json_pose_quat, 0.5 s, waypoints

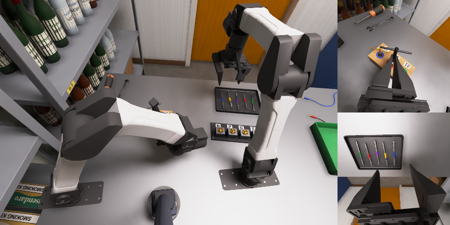R 399 -297 127, 3 -3 -100, 1 100 -3, 75. L 303 11 94, 81 32 -49, 37 -93 1, 7. Camera -88 -7 635, 58 -5 -81, -9 -100 0
{"right": {"position": [0.399, -0.297, 0.127], "rotation": [0.014, 0.005, 1.000, -0.015], "gripper": 0.075}, "left": {"position": [0.303, 0.011, 0.094], "rotation": [0.092, -0.848, -0.163, -0.496], "gripper": 0.007}}

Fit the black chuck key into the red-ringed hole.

{"right": {"position": [0.399, -0.296, 0.127]}, "left": {"position": [0.303, 0.012, 0.081], "rotation": [0.093, -0.847, -0.162, -0.497], "gripper": 0.000}}
